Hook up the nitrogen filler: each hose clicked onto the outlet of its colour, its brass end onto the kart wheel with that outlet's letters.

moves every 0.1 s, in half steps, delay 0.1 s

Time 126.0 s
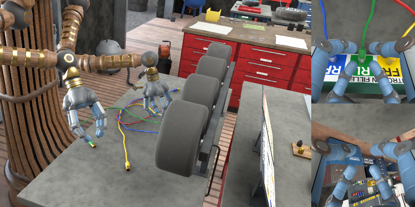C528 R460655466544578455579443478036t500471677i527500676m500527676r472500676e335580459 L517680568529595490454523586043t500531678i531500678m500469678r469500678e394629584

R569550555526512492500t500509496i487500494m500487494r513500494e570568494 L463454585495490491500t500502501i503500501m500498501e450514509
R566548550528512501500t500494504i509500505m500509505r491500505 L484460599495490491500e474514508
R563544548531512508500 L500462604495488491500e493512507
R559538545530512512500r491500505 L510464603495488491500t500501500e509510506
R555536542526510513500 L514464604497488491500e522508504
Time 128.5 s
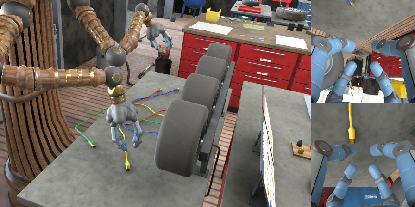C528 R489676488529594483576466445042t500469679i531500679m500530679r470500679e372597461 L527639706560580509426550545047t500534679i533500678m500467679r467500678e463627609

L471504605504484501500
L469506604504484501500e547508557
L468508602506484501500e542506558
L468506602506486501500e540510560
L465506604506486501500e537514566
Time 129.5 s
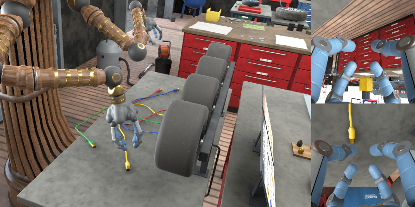C528 R489676488529594483576466445042t500469679i531500679m500530679r470500679e372598461 L511642760552579532415544529047t500534679i533500678m500467679r467500678e485630643

L468508600508488503500e519510566
L471506596509488504500e513510563
L472504588510488502500e509510554
L476504575508490501500e504508545
L479504561506494501500e503506539
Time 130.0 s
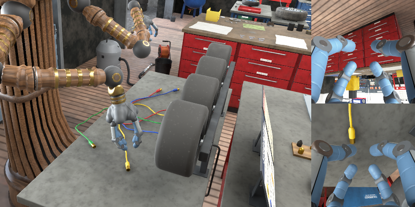C528 R489676488529594483576466445042t500469679i531500679m500530679r470500679e372598461 L503644788545578543411540522047t500534679i533500678m500467679r467500678e491632666

L483502548504496501500
L491500525
L497500508502500500500
hold
hold
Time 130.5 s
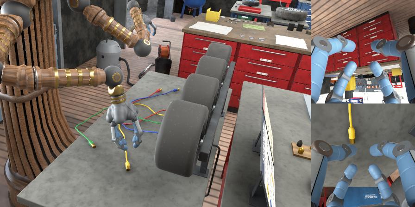C528 R489676488529594482576466445042t500469679i531500679m500530679r470500679e372598461 L501645794544577545410539522047t500534679i533500678m500467679r467500678e491633671

hold
hold
hold
R498498500
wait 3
R497522506498500510500
R496550509497500518500
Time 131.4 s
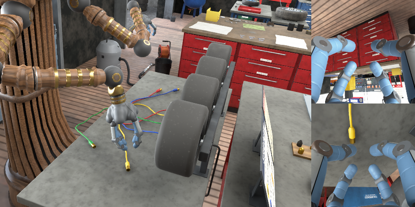C528 R488678488526595482577468445042t500469679i531500679m500530679r470500679e374598461 L501645794544577545410539522047t500534679i533500678m500467679r467500678e491633671

R498566510495500526500
R499572508493502529500e583514525
R499566504493502525500e571516525
R498558500497502518500e549518521
R499544494e526516513
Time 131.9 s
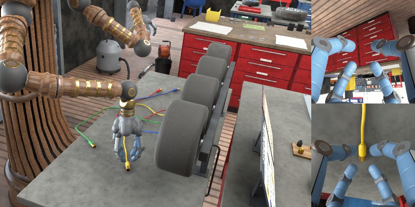C528 R488695489506597478582483445042t500469679i531500679m500531679r470500679e388601465 L501645794544577545410539522047t500534679i533500678m500467679r467500678e491633671

R499534494
R499528496
R498524500
R498520500t500502501i498500501m500497500r503500500
Rt500501500i496499499m500495498r505500498
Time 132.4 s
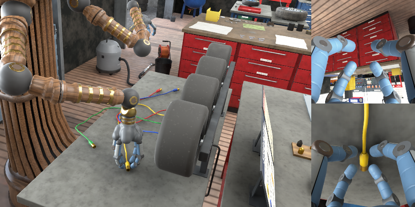C528 R488702488504598478582485445037t500474677i529502678m500530679r470500679e391605467 L500645795544577545410539522047t500534679i533500678m500467679r467500678e491633671

Rt500507497i487498494m500484492r516500492
Rt500512494i479498489m500475487r525500487
Rt500512494i479499488m500477487r523500487
Rt500508497i485500492m499482491r517501491
Rt500508496i484500492m499482490r518502490
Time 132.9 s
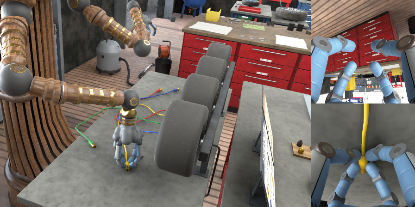C528 R488703488504598478582485445019t500481673i519500674m501520675r480499675e391606467 L501645794544577545410539522047t500534679i533500678m500467679r467500678e491633671

hold
hold
R498490498
R498470500
R497444504501496494500t500506497i488499493m498485491r515502491e488468488
R494424511502492488500t500503499i492499496m498489494r511502494
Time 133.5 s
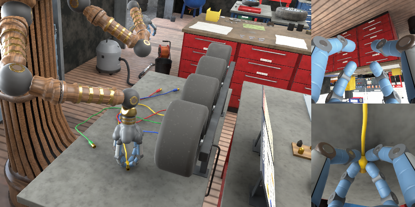C528 R488700488504597478582484445019t500481674i519500674m501520675r480499675e391605467 L501645794544577545410539522047t500534679i533500678m500467679r467500678e491633671

R493408519501488484500t500504498i491500495m498488493r512502493
R492404531502484480500t500506496i488500493m498486491r515502491
R492406545502482478500t500509495i485500491m498483490r517502490e454468482
R488414559502480478500t500509495i484500490m497482489r519502489e464472487
R487424571500478478500e469480490
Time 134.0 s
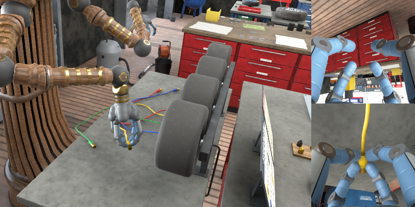C528 R487674497525595481585469457019t500481674i519500674m501520675r480499675e377593461 L501645794544577545410539522047t500534679i533500678m500467679r467500678e491633671

R490434579500478478500i485499491e481486495
R496446589497478481500r519503488
R506454592497478483500
R515462596495478485500t500506497i488499494m497485491r516503491e541502507
R523470598494478487500t500505498i491499495m497487493r513503492e562498515
